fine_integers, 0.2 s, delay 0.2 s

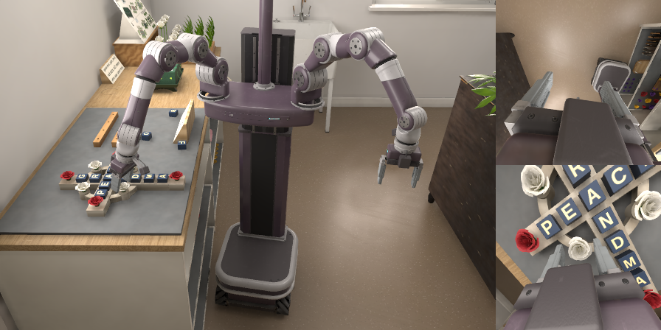R 466 -429 77, -7 -33 -94, -98 22 0, 56. L 399 503 160, 0 0 -100, 0 -100 0, 94. Base. Camera 1554 223 932, -82 -15 -55, -18 98 0
46562,-42892,7738,17888,-22306,3082,5616,39858,50288,15981,31406,0,-40,9400,0,0,0

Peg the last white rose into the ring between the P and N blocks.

43092,-40879,16010,17901,-22303,3084,6596,39832,50293,15986,31413,0,-15,9400,-4,-2,0
